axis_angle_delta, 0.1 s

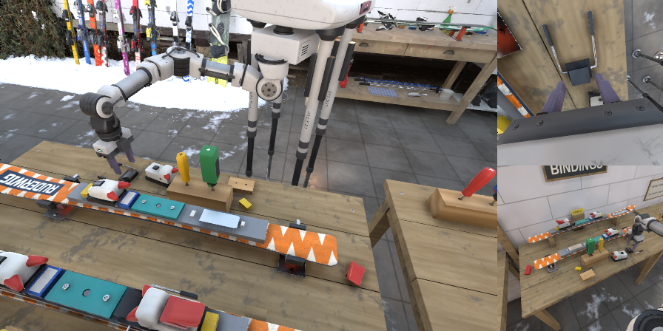R 797 -230 60, 0 0 -100, -95 -30 0, 56. Base. Camera 1037 445 604, -61 -41 -67, -58 82 3

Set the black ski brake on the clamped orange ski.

position: 0.1 0.1 -0.8; rotation: -0.48 -0.51 -0.71 0.3
base: 0.0 0.0 0.0
